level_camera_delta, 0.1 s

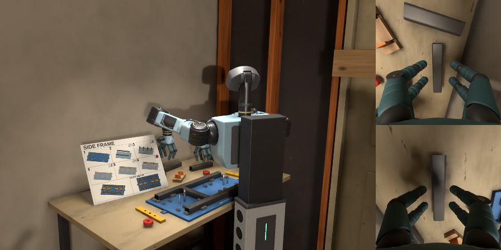R 97 622 2041, 0 100 0, 60 0 -80, 42, tips 18 -29 131, 19 29 131, -19 29 131, -19 -29 131. L -122 585 1992, 0 100 0, -80 0 61, 42, tips 18 29 131, 19 -29 131, -19 -29 131, -19 30 131. Base. Camera 1531, 0 19 98, 100 -1 0

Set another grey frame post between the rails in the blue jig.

R494531495500500500491t500505500i500495500m500495500r500504500 L500500500500500500501t500500500i500500500m500500500r500500500 B500500500
